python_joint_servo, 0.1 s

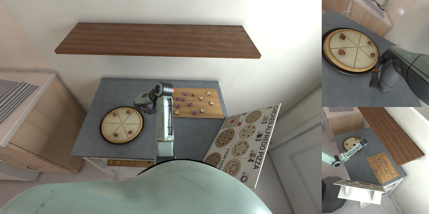R joints -27 19 102 33 -100 -51, 492 340 58, 1 0 -100, 0 100 0, 7, tips 22 37 128, 24 73 131, 8 52 85, -13 49 76. Torso joints 661. Base. Head 26 54. Camera 96 33 772, 53 26 -81, 44 -90 0
arm.servo_j([-0.468, 0.337, 1.779, 0.573, -1.752, -0.896])
arm.gripper.move(0.007)
arm.move_thumb(0.022, 0.037, 0.128)
arm.move_index(0.024, 0.073, 0.131)
arm.move_middle(0.008, 0.052, 0.085)
arm.move_ring(-0.013, 0.049, 0.076)
torso.move(0.661)
base.move(0.000, 0.000, 0.000)
head.move(0.455, 0.937)

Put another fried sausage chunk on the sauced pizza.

arm.servo_j([-0.524, 0.327, 1.776, 0.611, -1.786, -0.956])
arm.gripper.move(0.005)
arm.move_index(0.024, 0.071, 0.130)
arm.move_ring(-0.014, 0.049, 0.076)
